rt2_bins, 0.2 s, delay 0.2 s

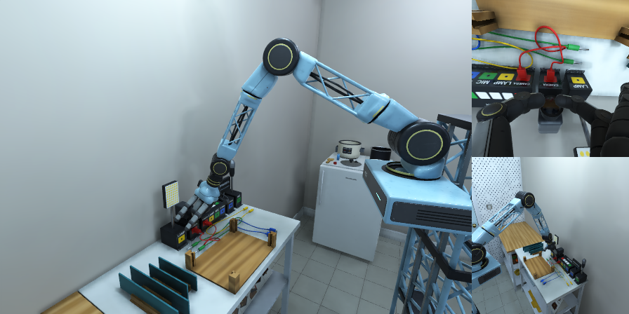R 829 -34 131, 38 -5 -92, 24 97 5, 17, tips 0 -21 158, 30 125 157, 0 18 160, -30 125 157. Camera 381 921 710, 27 -92 -28, -96 -29 1

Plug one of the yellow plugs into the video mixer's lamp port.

0 114 95 126 132 134 126 244 128 130 128 128 128 128 128 127 128 128 128 128
